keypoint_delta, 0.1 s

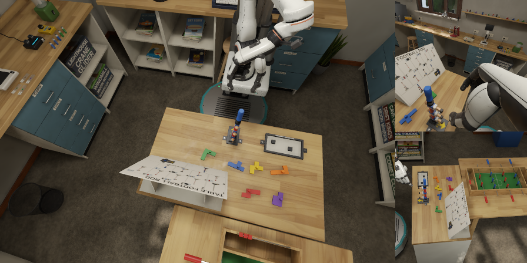R 150 636 477, -8 90 -42, -99 -3 14, 45, tips 22 21 176, 21 112 178, 9 62 105, -14 57 94, -30 55 85. Base. Camera 958, -5 91 40, 100 6 0

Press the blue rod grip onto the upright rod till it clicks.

done
